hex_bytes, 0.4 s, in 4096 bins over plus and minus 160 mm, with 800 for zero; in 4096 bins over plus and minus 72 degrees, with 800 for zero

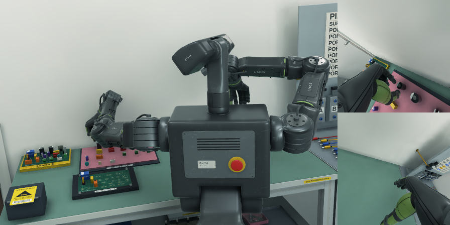R 227 507 1598, 0 100 0, 40 0 92, 96, tips 15 -12 123, 21 106 124, 4 106 125, -13 107 122, -28 104 102. L -372 677 1810, 1 100 -2, 94 -2 -33, 9, tips 15 -30 124, 15 -64 126, 6 -44 74, -10 -40 66, -21 -39 60. Base. Camera 1559, -2 30 95, 100 7 0

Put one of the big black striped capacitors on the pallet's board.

8007F87FC8008008000008008008008008008008008008008008008008008008008367E88117FC7F380CE66800800800800800800800800800800800800800800800800800800
